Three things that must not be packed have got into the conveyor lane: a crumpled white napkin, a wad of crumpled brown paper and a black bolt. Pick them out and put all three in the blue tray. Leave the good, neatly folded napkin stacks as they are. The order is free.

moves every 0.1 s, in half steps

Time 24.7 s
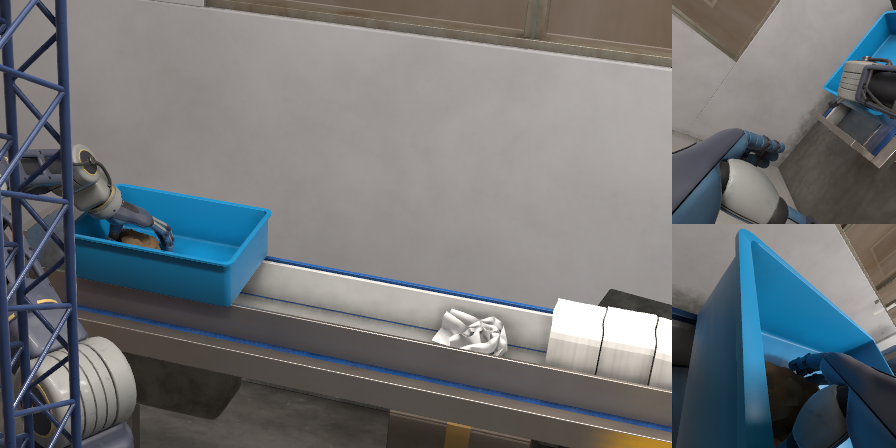C523 R419717708503600508588494547080t513480598i518598600m503600600r489596599e373655614 L346644674500600500471500404081t513510603i518411604m503411605r489410602e359602572

R510448482t500510505i500485506m500484506
R527432470t500510505i500484504m500486503r500489503
R550428461t500515503i500490501m500488501r500488501e514446473
R571434455i500488500m500487500r500487500e523446475
R584446452497502500500t500509501i500489500m500488500r500488500
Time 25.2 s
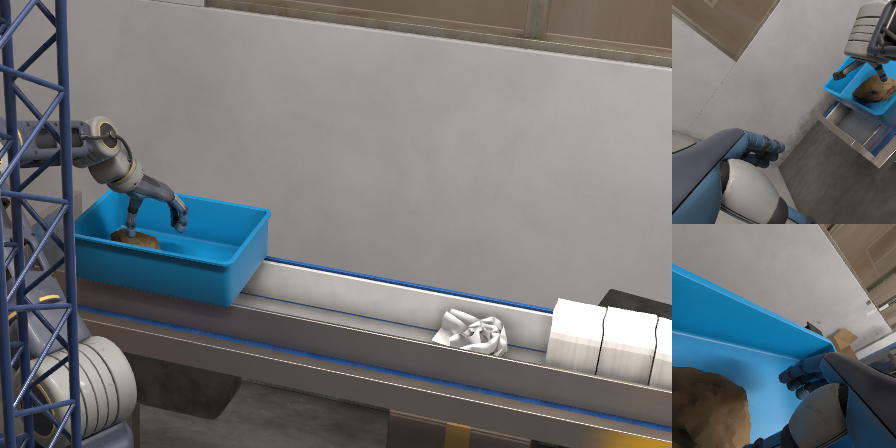C523 R431700699502600508588494547065t513499605i518575606m503578605r489576602e376642608 L346644674500600500471500404081t513510603i518411604m503411605r489410602e359602572

R592458451t500512500i500489500m500488500r500488500
R596466453497502500500t500512500i500489500m500488500r500488500
R596474453t500511500i500495500m500489500r500495500
R598480454499502502500t500510500i500495500m500495500r500495500
R599486455499504502500t500501500m500499500
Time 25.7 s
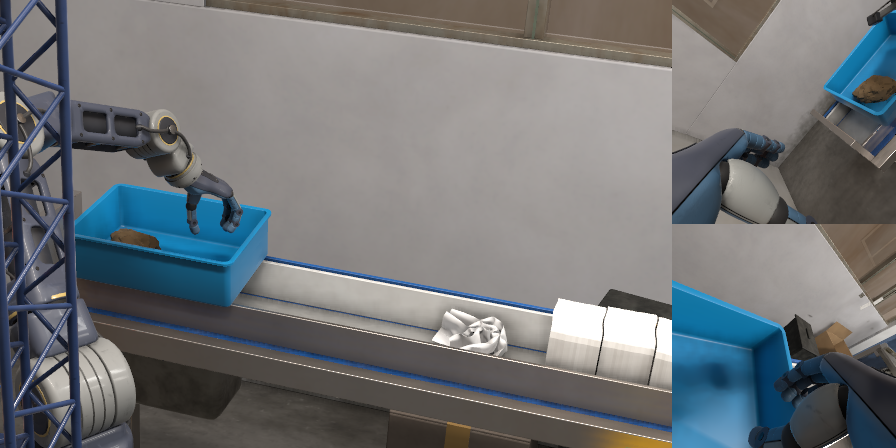C523 R457693686501600506589496545037t513513605i518563606m503563605r489564602e389629604 L346644674500600500471500404081t513510603i518411604m503411605r489410602e359602572

R602490455t500507499i500493499m500498499
R601494456497502500500t500503500i500499500m500498500
R601498456497502500500t501509499i500495499m500497500
R601504456497502500500t500500501i500502500m500500501
R603506458t500499500
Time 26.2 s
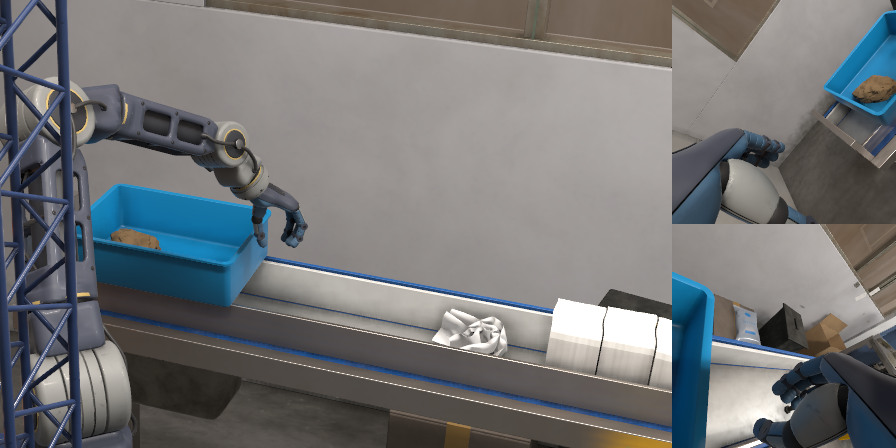C523 R485693675501600503590498543029t513518605i518559605m504561605r489562602e406622604 L346644674500600500471500404081t513510603i518411604m503411605r489410602e359602572

R603510460500502500500
R602516462498504499500t500499500
R600522463497504500500
R600528463
R598536467
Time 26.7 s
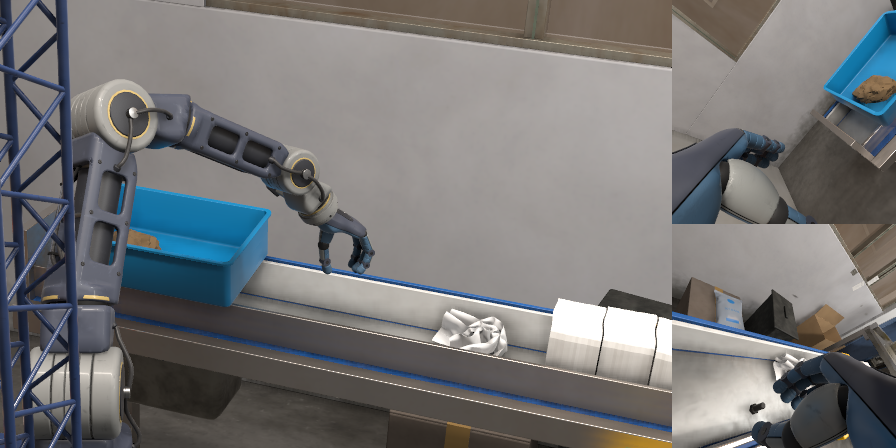C523 R513700665501600502591499541032t513517605i518561605m504562606r489562602e427622607 L346644674500600500471500404081t513510603i518411604m503411605r489410602e359602572

R591544471499502502500
R580554478
R567562485498502499500
R546562494498502499500
R527558502
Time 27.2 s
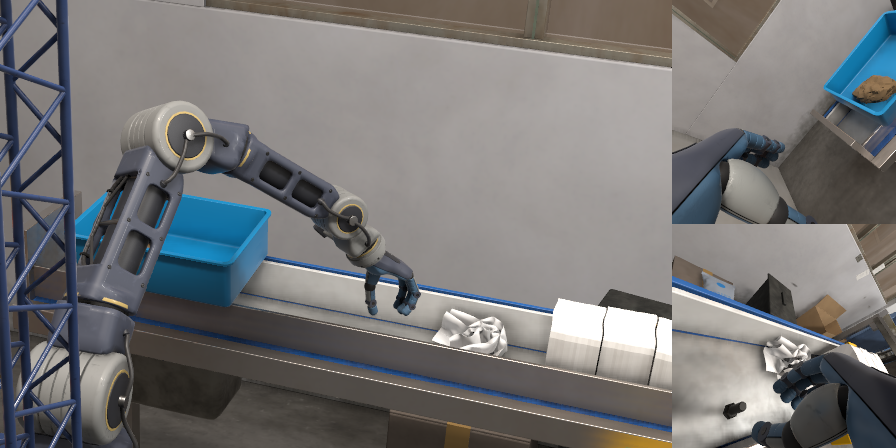C523 R531716661500600500592500540032t513517605i518561605m504562606r489562602e445629612 L346644674500600500471500404081t513510603i518411604m503411605r489410602e359602572

R513538503
hold
R500500497
hold
hold
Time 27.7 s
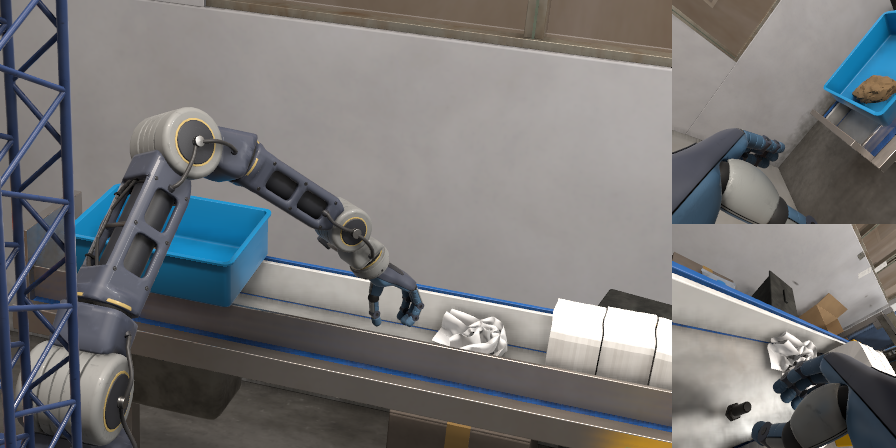C523 R532719661500600500592500540032t513517605i518561605m504562606r489562602e448632613 L346644674500600500471500404081t513510603i518411604m503411605r489410602e359602572

R499512502
R499532507
R499540507
R501538506
R499530504
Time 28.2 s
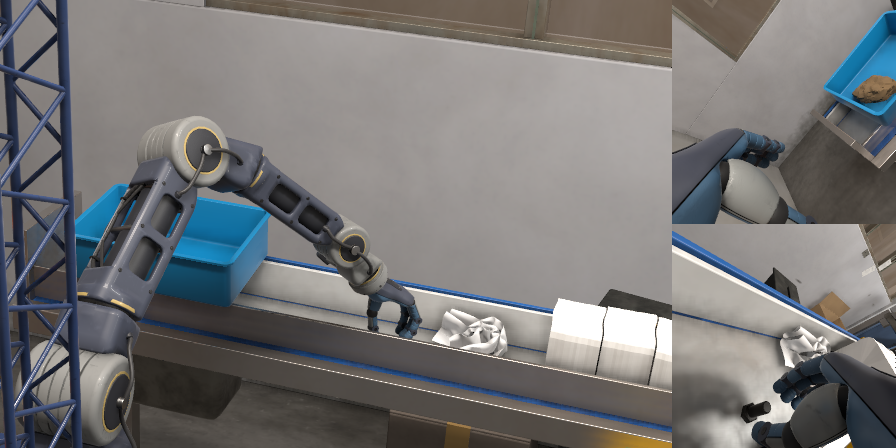C523 R532728663500600500592500540032t513517605i518561605m504562606r489562602e450636616 L346644674500600500471500404081t513510603i518411604m503411605r489410602e359602572

R497522503
R497512500
hold
hold
Rt500503500i500498501m500497500r500498500
Rt500506500i500496501m500494500r500495500
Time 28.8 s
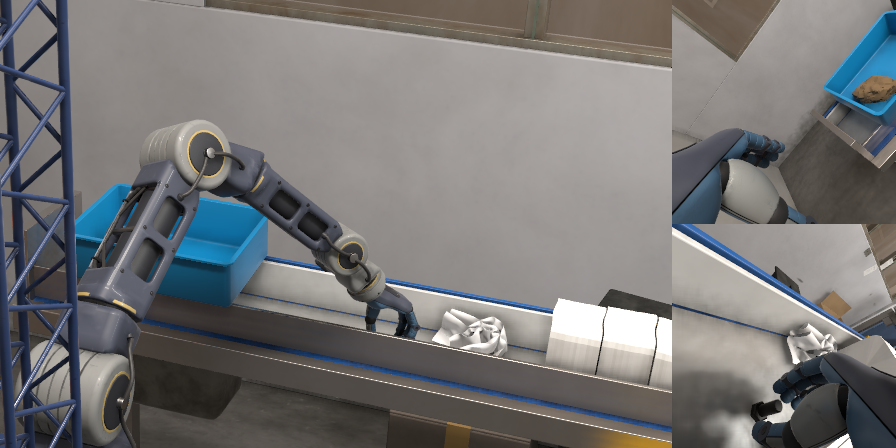C523 R532731663500600500592500540030t513518605i518561606m504560606r489562602e451637617 L346644674500600500471500404081t513510603i518411604m503411605r489410602e359602572

Ri500495500r500495500
Rt500505500i500493500m500494500r500495500
Rt500505500i500493500m500494500r500495500
Rt500504500i500494500m500494500r500495500
Rt500505500i500493500m500494500r500495500
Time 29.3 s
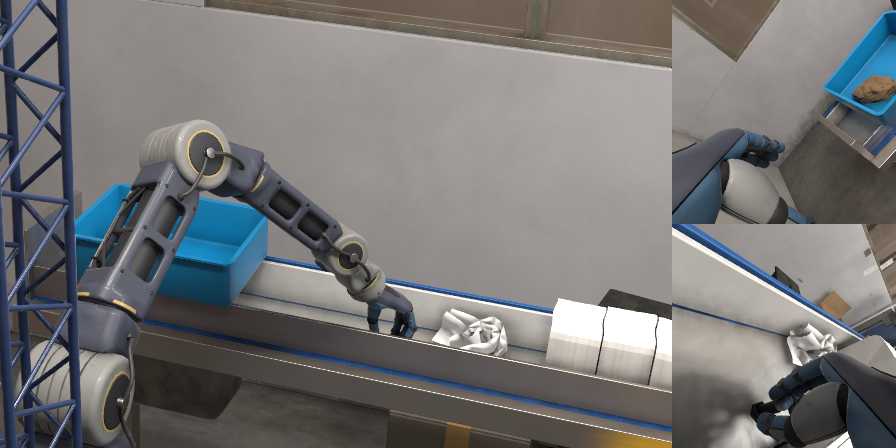C523 R532731663500600500592500540013t513526605i518551606m504551606r489553602e451637617 L346644674500600500471500404081t513510603i518411604m503411605r489410602e359602572

Rt500505500i500493500m500494500r500495500
Rt500505500i500493500m500494500r500495500
Rt500501499i500497499m500494499r500495500
Rt500505498i499495498m500499499r500490500
Rt501511496i499493497m500499498
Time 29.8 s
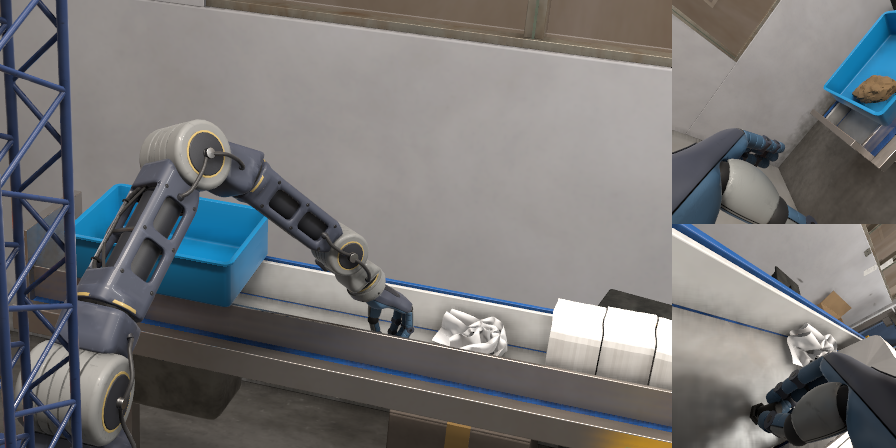C523 R532731663500600500592500540006t513528605i518547606m503545605r489544603e451637617 L346644674500600500471500404081t513510603i518411604m503411605r489410602e359602572

Rt501513496i499493497
R500492497t501511497m500498499
R498482496
R498468493i500492497
R498456490
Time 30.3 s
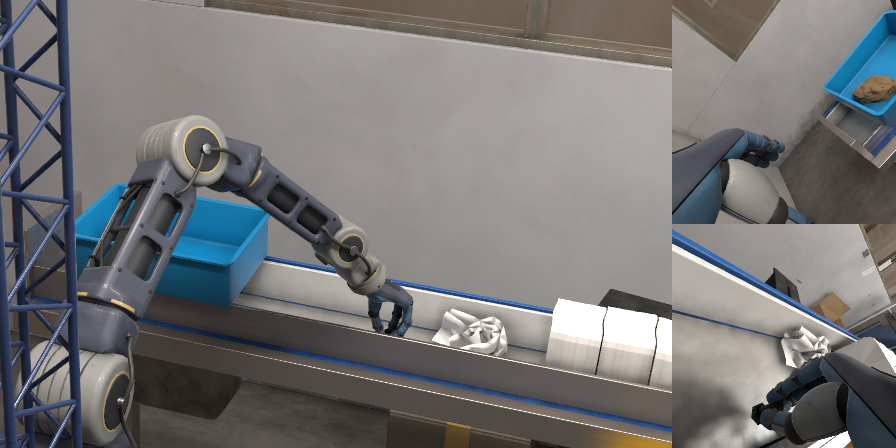C523 R532726662500600500592500540004t512530604i518547606m503546605r489540602e450635616 L346644674500600500471500404081t513510603i518411604m503411605r489410602e359602572

R497448487e480478489
R497444487
R496460492
R498482496
hold
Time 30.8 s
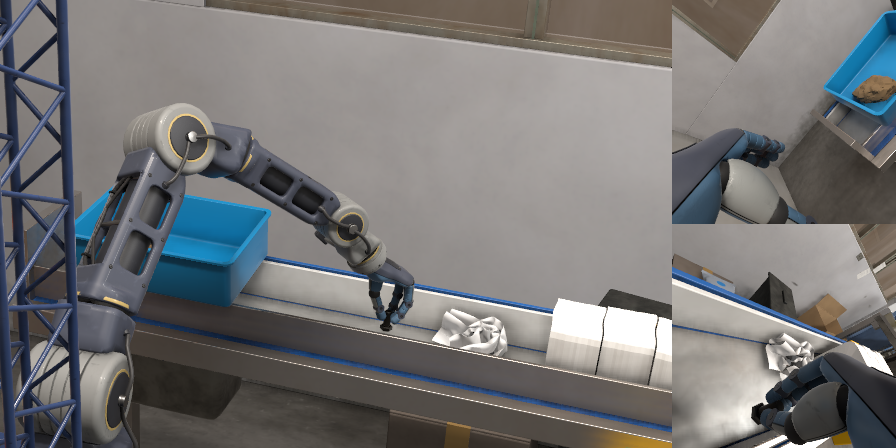C523 R531717661500600500592500540004t512530604i519546606m503546605r489540602e446630613 L346644674500600500471500404081t513510603i518411604m503411605r489410602e359602572

hold
R471478507
R441458518
R423448527
R417448528
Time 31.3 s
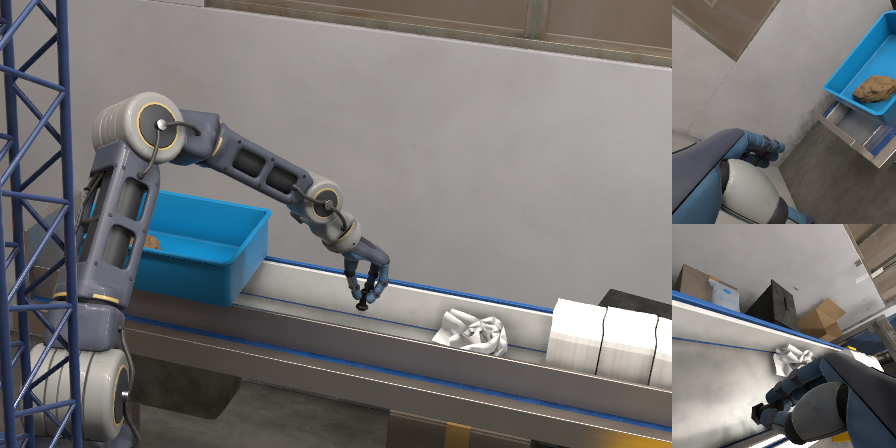C523 R518709665500600500592500540004t512530604i519546606m503547605r489540602e436627613 L346644674500600500471500404081t513510603i518411604m503411605r489410602e359602572

R415448528
R413448530t503509497m500496498
R410450530
R410452530
R410456530
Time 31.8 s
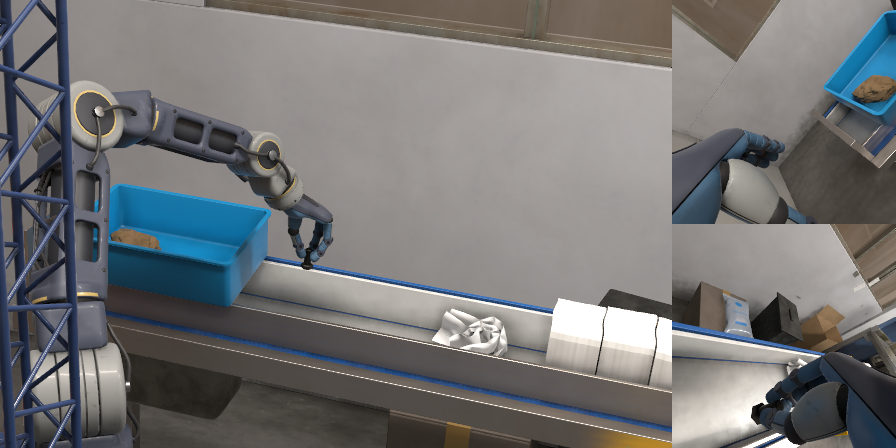C523 R494695674501600500592499540003t513530604i519546606m503546605r489540602e415624609 L346644674500600500471500404081t513510603i518411604m503411605r489410602e359602572

R409460531
R406464532
R406466532
R405472530t502510497i498492497
R404480532
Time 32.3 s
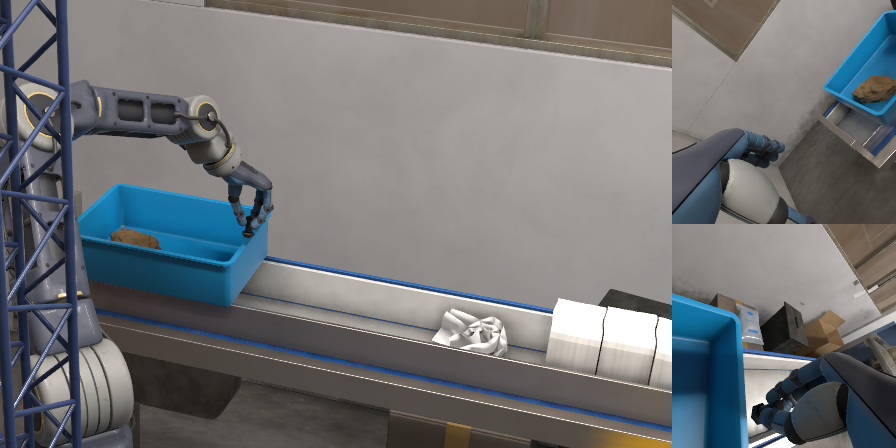C523 R468687683501600500592499540003t513530604i518546606m503546605r489540602e399626606 L346644674500600500471500404081t513510603i518411604m503411605r489410602e359602572

R402490533t502511497e448526501
R402504533i499491497
R408522530
R417542528
R434560520
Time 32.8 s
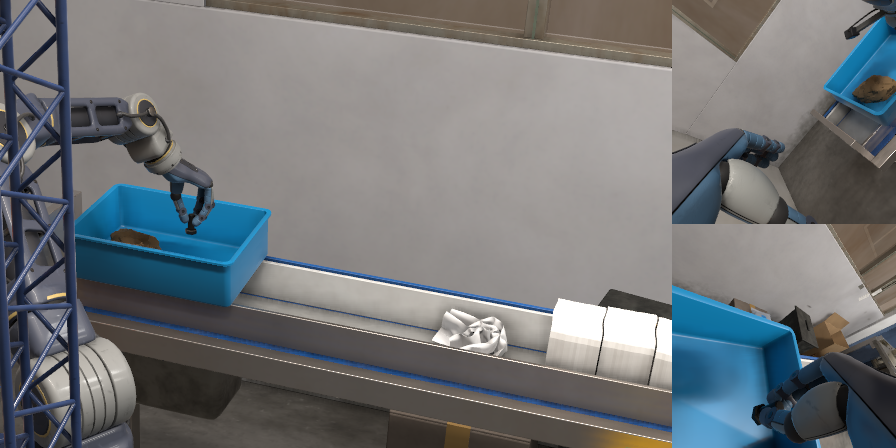C523 R444693692501600500592499540003t514530604i517547606m503546605r489540602e385634607 L346644674500600500471500404081t513510603i518411604m503411605r489410602e359602572

R452570515
R472570508t500511496
R486564504
R494554501
R496540499t501509497i500492497m501498499
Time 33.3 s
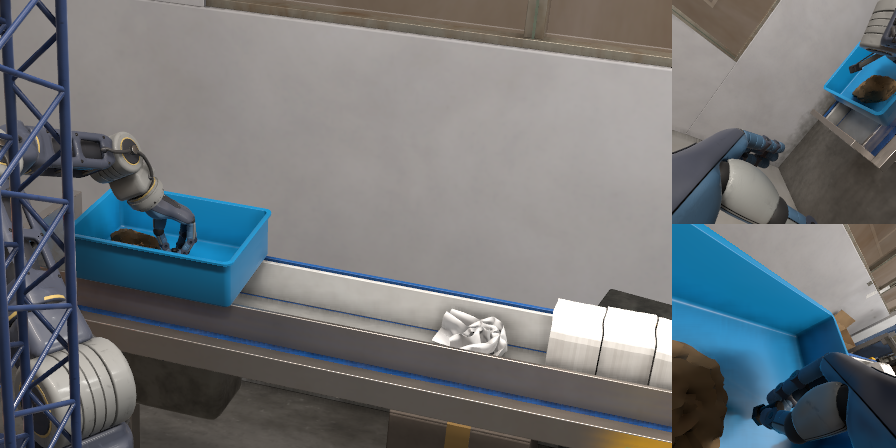C523 R438711694501600500592500540003t513530604i517547606m503546605r489540602e380642611 L346644674500600500471500404081t513510603i518411604m503411605r489410602e359602572

R498522499
hold
hold
hold
R501496498t500505499i500496499m500499500
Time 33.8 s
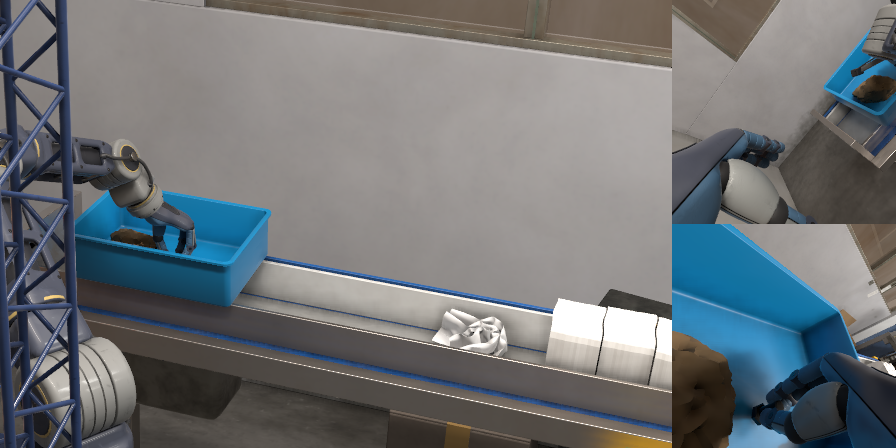C523 R438713694500600500592500540004t513530604i518546606m503546605r489540602e379643611 L346644674500600500471500404081t513510603i518411604m503411605r489410602e359602572

Rt500501500i499500500m500499500
R501494498t500498500i500502500m500502500r500502500
R500494497t500496500i500504500m500504500r500505500
Rt500490500i500514500m500512500r500516500
Rt500485499i500517498m500516499r500518500
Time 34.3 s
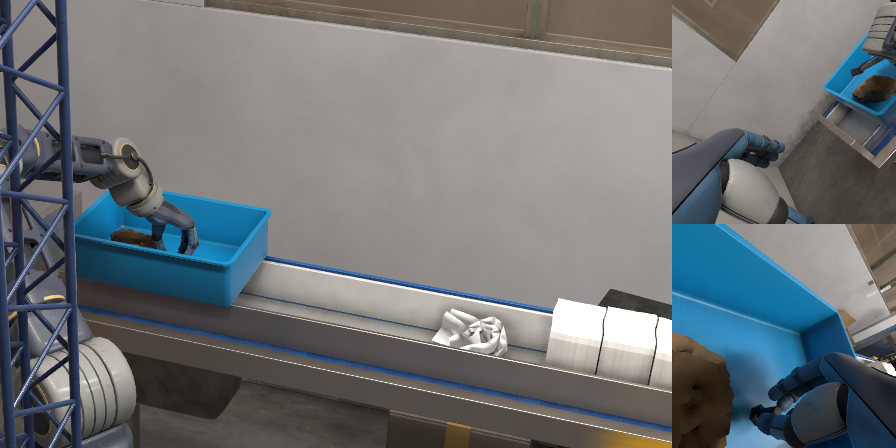C523 R438712694500600500592500540019t513523605i518555606m503554606r489549602e379643611 L346644674500600500471500404081t513510603i518411604m503411605r489410602e359602572

Rt500490500i500512499m500512500
Rt500495500i500505499m500506500r500510500
Rr500506500
R501478496t500489500i500511500m500512500r500513500
R505450491t500487500i500513500m500514500r500514500
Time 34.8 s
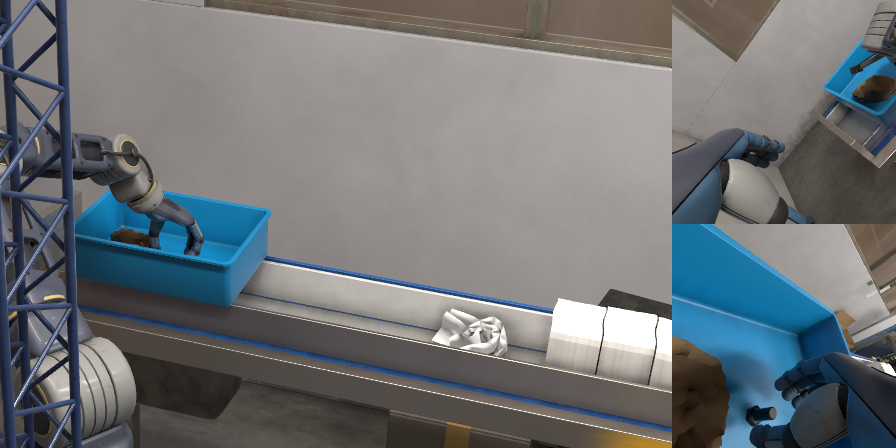C523 R438709694500600500592500540045t513511605i518568605m503568606r489567602e380642611 L346644674500600500471500404081t513510603i518411604m503411605r489410602e359602572

R520430483r500513500
R542424475e521462481
R564434470
R581450468
R594466468
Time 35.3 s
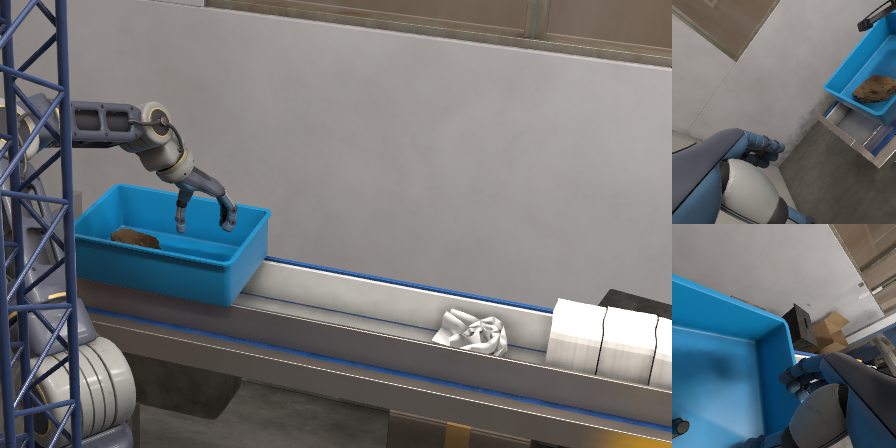C523 R451693687500600500592500540061t513502605i518576605m503577605r489577602e387632606 L346644674500600500471500404081t513510603i518411604m503411605r489410602e359602572

R598480469
R601490472
R601496472
R600504473
R601508475
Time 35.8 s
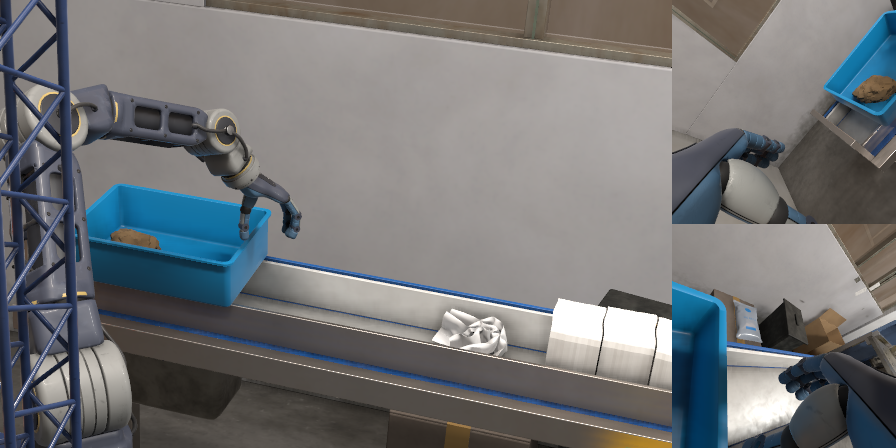C523 R481692679500600500592500540061t513502605i518576605m503577605r489577602e403626608 L346644674500600500471500404081t513510603i518411604m503411605r489410602e359602572

R601510475
R600512476
R600516476
R600520476
R599522478
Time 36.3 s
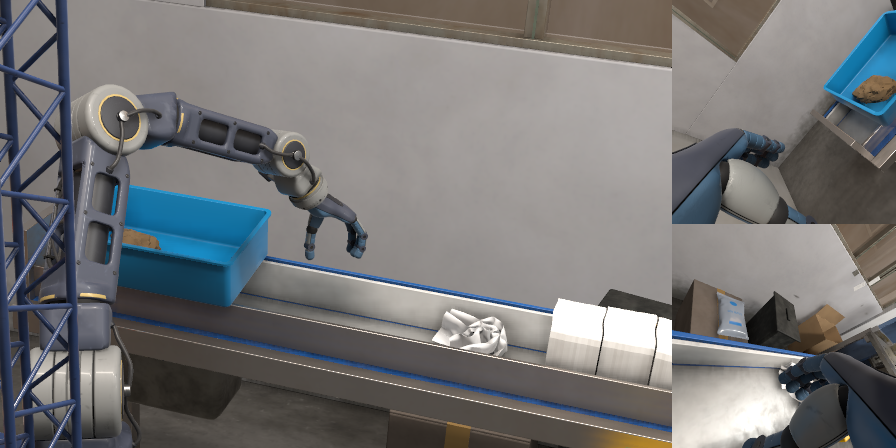C523 R509697673500600500592500540061t513502605i518576605m503577605r489577602e423626612 L346644674500600500471500404081t513510603i518411604m503411605r489410602e359602572

R597524479e573520519
R597524479
R597528479
R597530479
R598530482
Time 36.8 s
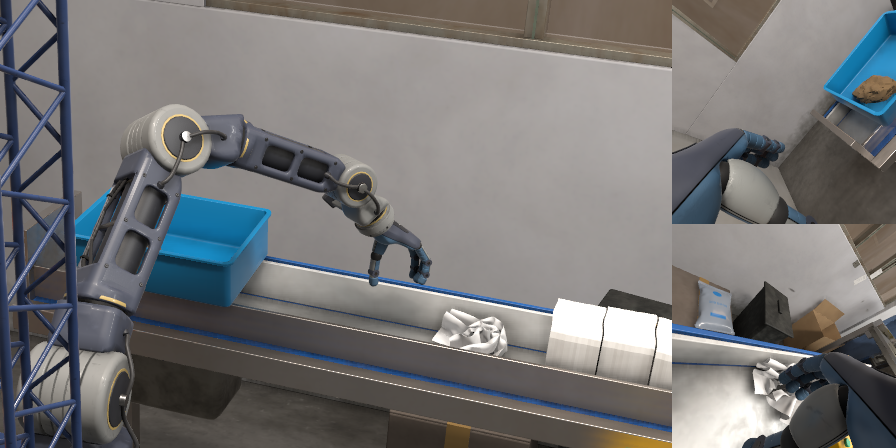C523 R536705668500600500592500540061t513502605i518576605m503577605r489577602e445632615 L346644674500600500471500404081t513510603i518411604m503411605r489410602e359602572

R595530485
R592534486
R587534489
R580534491
R567532498
